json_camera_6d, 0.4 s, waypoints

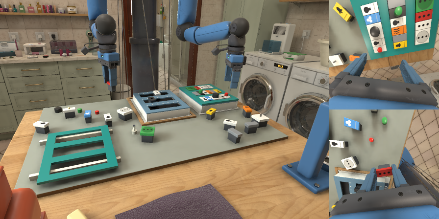R -230 -118 878, -3 91 41, -65 -33 68, 43. L 291 -122 917, -2 91 42, 3 -42 91, 94. Base. Camera 386, 2 -91 -41
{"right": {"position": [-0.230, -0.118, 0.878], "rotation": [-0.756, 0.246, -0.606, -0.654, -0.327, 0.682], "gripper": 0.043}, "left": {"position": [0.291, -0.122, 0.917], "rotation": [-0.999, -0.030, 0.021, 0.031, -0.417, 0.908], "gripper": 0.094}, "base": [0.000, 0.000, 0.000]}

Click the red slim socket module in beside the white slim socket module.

{"right": {"position": [-0.081, -0.127, 0.916], "rotation": [-0.920, 0.142, -0.364, -0.390, -0.391, 0.834], "gripper": 0.031}, "left": {"position": [0.291, -0.122, 0.917], "rotation": [-0.999, -0.030, 0.021, 0.031, -0.417, 0.908], "gripper": 0.094}, "base": [0.000, 0.000, 0.000]}
